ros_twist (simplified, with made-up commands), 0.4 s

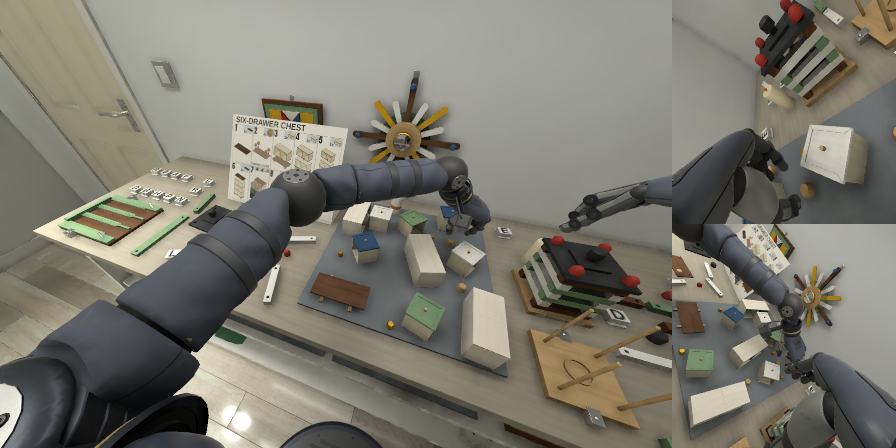R 420 -250 281, 0 0 -100, 82 58 0, 96, tips 15 -12 123, 21 106 124, 4 106 125, -13 107 122, -28 104 102. L 656 -146 76, 25 7 -97, -27 96 0, 19, tips 15 -23 124, 15 -71 126, 7 -44 74, -9 -40 66, -21 -39 59. Base. Head 19 42. Camera 129 27 496, 71 24 -66, 33 -95 0

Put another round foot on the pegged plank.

right_twist: {linear: {x: 0.000, y: 0.000, z: 0.000}, angular: {x: 0.00, y: 0.00, z: 0.00}}
right_gripper: {position: 0.096}
right_thumb: {thumb_x: 0.000, thumb_y: 0.000, thumb_z: 0.000}
right_index: {index_x: 0.000, index_y: 0.000, index_z: 0.000}
right_middle: {middle_x: 0.000, middle_y: 0.000, middle_z: 0.000}
right_ring: {ring_x: 0.000, ring_y: 0.000, ring_z: 0.000}
right_little: {little_x: 0.000, little_y: 0.000, little_z: 0.000}
left_twist: {linear: {x: 0.025, y: 0.007, z: -0.093}, angular: {x: 0.00, y: 0.00, z: 0.00}}
left_gripper: {position: 0.019}
left_thumb: {thumb_x: 0.000, thumb_y: 0.000, thumb_z: 0.000}
left_index: {index_x: 0.000, index_y: 0.000, index_z: 0.000}
left_middle: {middle_x: 0.000, middle_y: 0.000, middle_z: 0.000}
left_ring: {ring_x: 0.000, ring_y: 0.000, ring_z: 0.000}
left_little: {little_x: 0.000, little_y: 0.000, little_z: 0.000}
cmd_vel: {linear: {x: 0.000, y: 0.000}, angular: {z: 0.000}}
head: {pan: 0.00, tilt: 0.00}
